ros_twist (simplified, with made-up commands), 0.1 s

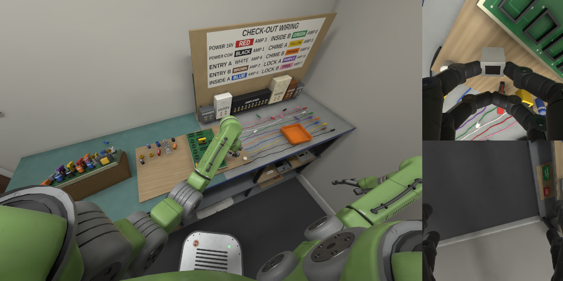R 319 -543 126, 0 0 -100, 98 20 0, 126, tips 18 -74 147, 18 74 147, -18 74 147, -18 -74 147. L 548 -70 82, 24 -14 -96, 48 88 0, 19, tips 18 17 146, 18 -18 146, -18 -6 141, -18 4 142. Base. Camera 108 4 720, 61 6 -79, 9 -100 0

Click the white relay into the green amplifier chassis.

right_twist: {linear: {x: 0.000, y: 0.000, z: 0.000}, angular: {x: 0.00, y: 0.00, z: 0.00}}
right_gripper: {position: 0.126}
right_thumb: {thumb_x: 0.000, thumb_y: 0.000, thumb_z: 0.000}
right_index: {index_x: 0.000, index_y: 0.000, index_z: 0.000}
right_middle: {middle_x: 0.000, middle_y: 0.000, middle_z: 0.000}
right_ring: {ring_x: 0.000, ring_y: 0.000, ring_z: 0.000}
left_twist: {linear: {x: -0.074, y: 0.128, z: 0.014}, angular: {x: 0.04, y: -0.01, z: 1.82}}
left_gripper: {position: 0.004}
left_thumb: {thumb_x: 0.000, thumb_y: 0.000, thumb_z: 0.000}
left_index: {index_x: 0.000, index_y: 0.000, index_z: 0.000}
left_middle: {middle_x: 0.000, middle_y: 0.000, middle_z: 0.000}
left_ring: {ring_x: 0.000, ring_y: 0.000, ring_z: 0.000}
cmd_vel: {linear: {x: 0.000, y: 0.000}, angular: {z: 0.00}}
